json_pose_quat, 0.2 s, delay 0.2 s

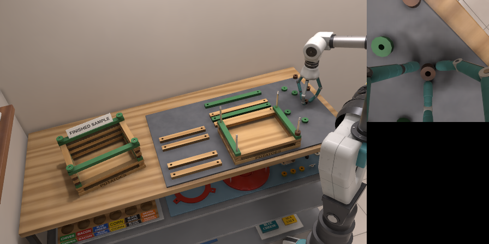R 395 -513 26, 0 0 -100, -94 34 0, 30, tips 0 -22 199, 19 10 200, -18 11 199. Base. Camera -151 800 1144, 55 -50 -66, -74 -67 -11
{"arm": {"position": [0.395, -0.513, 0.026], "rotation": [0.003, -0.576, 0.817, 0.000], "gripper": 0.030, "thumb": [0.000, -0.022, 0.199], "index": [0.019, 0.010, 0.200], "middle": [-0.018, 0.011, 0.199]}, "base": [0.000, 0.000, 0.000]}

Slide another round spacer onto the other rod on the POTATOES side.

{"arm": {"position": [0.395, -0.513, 0.024], "gripper": 0.022, "thumb": [0.000, -0.017, 0.199], "index": [0.014, 0.008, 0.200], "middle": [-0.015, 0.009, 0.199]}}
